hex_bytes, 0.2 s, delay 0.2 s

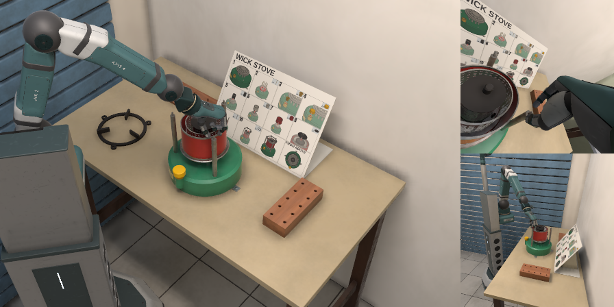R -51 1168 1278, 4 100 1, 98 -4 20, 9, tips 15 30 125, 15 65 125, 6 43 74. Base. Camera 1427, 0 70 71, 100 0 0

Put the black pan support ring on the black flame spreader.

9D27F67CC80E7F16F591B8007B780680084B800800800800800800800
